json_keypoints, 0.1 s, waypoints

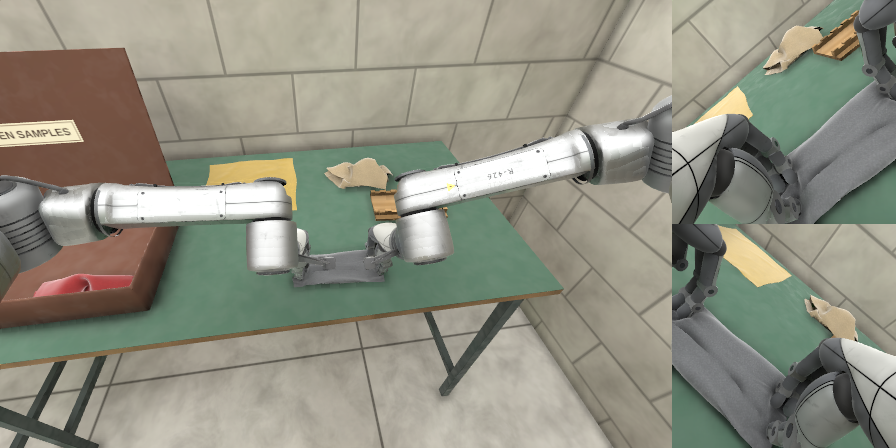R 549 -157 838, 4 0 -100, 99 12 4, 14, tips 16 36 134, 25 66 135, 7 66 135, -11 44 71. L 557 19 838, 4 0 -100, -99 12 -4, 13, tips 16 -36 134, 26 -65 135, 7 -65 135, -11 -43 71. Base. Camera 134 -10 1373, 72 -9 -69, -12 -99 0
{"right": {"points": [544.4, -156.6, 957.9, 531.9, -159.0, 837.4, 565.5, -154.8, 838.6], "thumb": [16.1, 35.7, 134.4], "index": [25.4, 65.5, 135.5], "middle": [6.7, 66.0, 135.1], "ring": [-10.9, 43.7, 71.4]}, "left": {"points": [552.2, 19.9, 957.9, 540.3, 21.4, 837.3, 573.3, 17.4, 838.6], "thumb": [16.1, -35.7, 134.3], "index": [25.7, -65.0, 134.8], "middle": [7.0, -65.4, 135.3], "ring": [-10.6, -43.1, 71.2]}, "base": [0.0, 0.0, 0.000]}

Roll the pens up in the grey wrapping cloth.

{"right": {"points": [538.3, -157.0, 956.6, 502.6, -162.3, 835.3, 582.3, -152.5, 838.0], "thumb": [11.9, 10.7, 132.2], "index": [25.8, 89.5, 134.2], "middle": [6.7, 89.7, 133.8], "ring": [-11.6, 43.5, 71.5]}, "left": {"points": [546.3, 19.9, 956.2, 510.2, 24.4, 834.8, 590.6, 14.7, 837.7], "thumb": [12.6, -11.4, 133.2], "index": [25.2, -91.2, 134.2], "middle": [6.2, -89.8, 134.0], "ring": [-10.6, -43.1, 71.3]}, "base": [-0.2, 0.1, 0.000]}
